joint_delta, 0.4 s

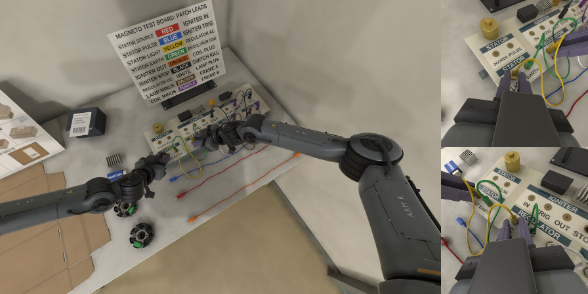R joints 69 23 -98 82 -25 -1 68, 548 80 60, 22 71 -67, 95 -30 0, 20. L joints 76 62 -123 122 4 -44 89, 482 212 63, 71 -22 -67, -30 -95 0, 20. Torso joints 426. Base. Head -3 66. Camera 219 -3 736, 40 -2 -92, -5 -100 0

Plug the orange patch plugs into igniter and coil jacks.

R541542508564449493516500 L559532507568383477564500 E499500
